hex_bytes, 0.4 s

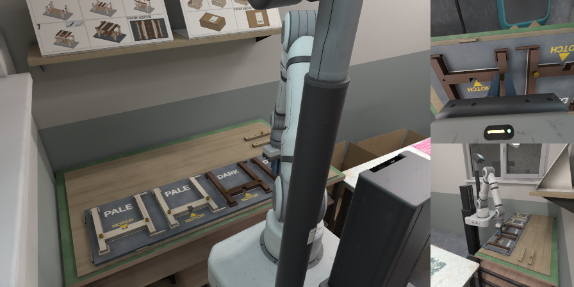R 226 693 941, 0 100 1, -89 0 -46, 10. Base. Camera 751, -1 51 86, 100 1 0

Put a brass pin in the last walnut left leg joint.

7FD7FB868800800800FFF800800800
